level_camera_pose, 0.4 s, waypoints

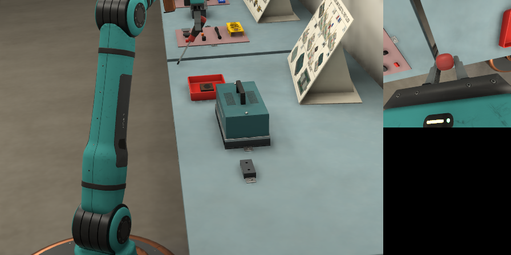R -13 638 2174, -1 100 -1, 4 -1 -100, 32. Base. Camera 782, -2 43 90, 100 5 0
R497659794499600499504499400032 B500500500

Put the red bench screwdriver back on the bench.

R512677794500600500504499400029
